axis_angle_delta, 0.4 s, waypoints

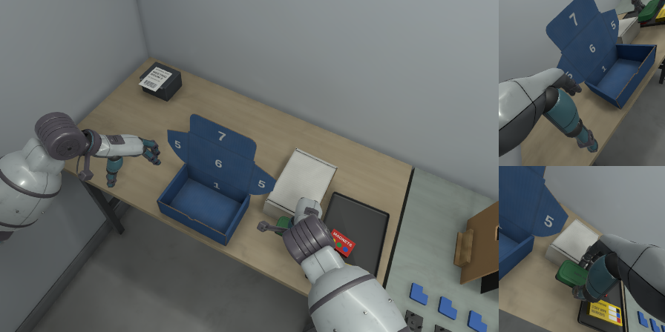R 687 -256 135, 0 0 -100, 100 3 0, 47, tips 22 23 153, 30 91 154, 6 91 154. L 617 234 158, 0 1 -100, -90 43 0, 119, tips 21 14 152, 29 -127 154, 5 -130 155. Base. Camera 284 -232 987, 52 18 -84, 45 -89 8

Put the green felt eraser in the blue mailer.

right position: -2.9 9.1 0.1; rotation: 0.04 0.54 -0.84 1.1; gripper: 3.3; thumb: 0.1 1.0 -0.1; index: 0.0 -0.7 -0.1; middle: 0.0 -0.4 -0.1
left position: 0.0 0.0 0.0; gripper: 11.9; thumb: 0.0 0.0 0.0; index: 0.0 -0.3 -0.1; middle: 0.0 0.0 0.0
base: 0.0 0.0 0.0
